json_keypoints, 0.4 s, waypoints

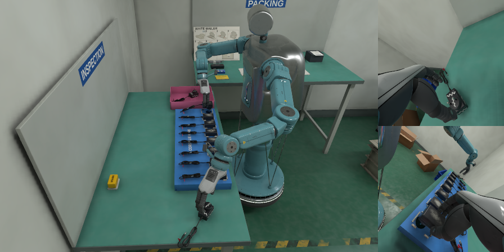R 389 56 100, -2 0 -100, 0 100 0, 33, tips 15 22 124, 22 70 125, 4 70 125. L 451 741 81, 0 0 -100, -57 -82 0, 75, tips 15 -2 125, 22 -92 125, 4 -92 125. Base. Camera 541 1350 838, -3 -82 -57, -100 4 0
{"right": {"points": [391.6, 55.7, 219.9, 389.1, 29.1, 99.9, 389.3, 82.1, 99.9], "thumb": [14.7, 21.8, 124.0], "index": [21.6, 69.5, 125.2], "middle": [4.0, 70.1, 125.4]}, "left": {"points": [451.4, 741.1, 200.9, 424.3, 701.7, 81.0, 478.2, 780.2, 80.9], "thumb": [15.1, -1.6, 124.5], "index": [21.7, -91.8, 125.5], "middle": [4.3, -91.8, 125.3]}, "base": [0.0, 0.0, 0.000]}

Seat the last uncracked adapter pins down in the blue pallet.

{"right": {"points": [392.3, 55.9, 218.7, 389.7, 36.6, 98.7, 389.9, 74.7, 98.7], "thumb": [18.0, 49.9, 115.2], "index": [20.2, 51.8, 120.1], "middle": [4.3, 59.2, 122.0]}, "left": {"points": [452.1, 740.2, 196.2, 424.9, 700.6, 76.3, 479.1, 779.4, 76.1], "thumb": [15.1, -1.7, 124.5], "index": [21.6, -91.2, 125.4], "middle": [4.4, -92.0, 125.2]}, "base": [0.1, 0.1, 0.000]}
